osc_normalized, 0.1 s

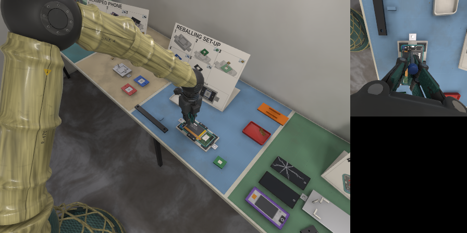R 726 -363 93, 0 0 -100, 82 -57 0, 8. Base. Camera 218 -550 856, 52 26 -81, 44 -90 -1

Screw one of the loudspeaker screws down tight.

[-0.006, 0.012, 0.000, -0.001, -0.001, -0.102, 0.88, 0.000, 0.000, 0.000]
